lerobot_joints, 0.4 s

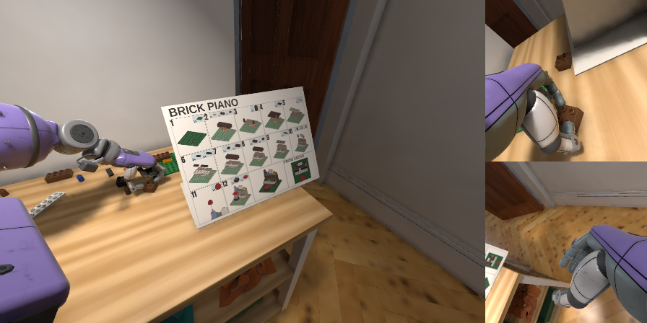R joints 108 74 -37 91 -70 91 -118, 508 -315 271, -14 81 -56, 86 -19 -48, 37, tips 15 21 124, 24 73 125, 6 72 125, -10 40 66. L joints 87 112 -76 103 125 -32 -40, 380 524 16, 0 0 -100, -97 23 0, 16, tips 17 -25 107, 17 -67 108, 7 -43 74, -10 -40 66. Torso joints 260. Base. Head 35 35. Camera 201 50 398, 67 47 -57, 57 -82 0
{"right_j1.pos": 108.0, "right_j2.pos": 73.7, "right_j3.pos": -36.7, "right_j4.pos": 90.9, "right_j5.pos": -69.9, "right_j6.pos": 90.7, "right_j7.pos": -117.7, "right_grip.pos": 38, "right_thumb_x.pos": 14.7, "right_thumb_y.pos": 20.8, "right_thumb_z.pos": 124.4, "right_index_x.pos": 23.6, "right_index_y.pos": 72.6, "right_index_z.pos": 125.1, "right_middle_x.pos": 6.0, "right_middle_y.pos": 72.5, "right_middle_z.pos": 125.2, "right_ring_x.pos": -10.1, "right_ring_y.pos": 40.4, "right_ring_z.pos": 66.1, "left_j1.pos": 86.6, "left_j2.pos": 112.4, "left_j3.pos": -75.8, "left_j4.pos": 103.5, "left_j5.pos": 124.7, "left_j6.pos": -32.2, "left_j7.pos": -40.1, "left_grip.pos": 16, "left_thumb_x.pos": 17.3, "left_thumb_y.pos": -24.8, "left_thumb_z.pos": 106.8, "left_index_x.pos": 17.1, "left_index_y.pos": -67.4, "left_index_z.pos": 108.1, "left_middle_x.pos": 6.6, "left_middle_y.pos": -43.4, "left_middle_z.pos": 74.3, "left_ring_x.pos": -9.7, "left_ring_y.pos": -40.4, "left_ring_z.pos": 66.0, "t1.pos": 259.5, "forward.pos": 0.0, "left.pos": 0.0, "turn_left.pos": 0.0, "pan.pos": 34.9, "tilt.pos": 35.0}

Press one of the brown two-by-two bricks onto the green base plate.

{"right_j1.pos": 108.0, "right_j2.pos": 73.7, "right_j3.pos": -36.7, "right_j4.pos": 90.9, "right_j5.pos": -69.9, "right_j6.pos": 90.7, "right_j7.pos": -117.7, "right_grip.pos": 38, "right_thumb_x.pos": 14.5, "right_thumb_y.pos": 20.3, "right_thumb_z.pos": 124.2, "right_index_x.pos": 24.1, "right_index_y.pos": 71.9, "right_index_z.pos": 125.6, "right_middle_x.pos": 6.5, "right_middle_y.pos": 72.5, "right_middle_z.pos": 125.0, "right_ring_x.pos": -10.1, "right_ring_y.pos": 40.4, "right_ring_z.pos": 66.2, "left_j1.pos": 86.6, "left_j2.pos": 112.9, "left_j3.pos": -75.0, "left_j4.pos": 103.7, "left_j5.pos": 124.6, "left_j6.pos": -33.0, "left_j7.pos": -39.6, "left_grip.pos": 0, "left_thumb_x.pos": 17.4, "left_thumb_y.pos": -31.0, "left_thumb_z.pos": 104.4, "left_index_x.pos": 18.5, "left_index_y.pos": -61.5, "left_index_z.pos": 105.5, "left_middle_x.pos": 6.6, "left_middle_y.pos": -43.5, "left_middle_z.pos": 68.9, "left_ring_x.pos": -9.7, "left_ring_y.pos": -40.5, "left_ring_z.pos": 60.7, "t1.pos": 259.5, "forward.pos": 0.0, "left.pos": -0.1, "turn_left.pos": 0.0, "pan.pos": 34.7, "tilt.pos": 35.0}
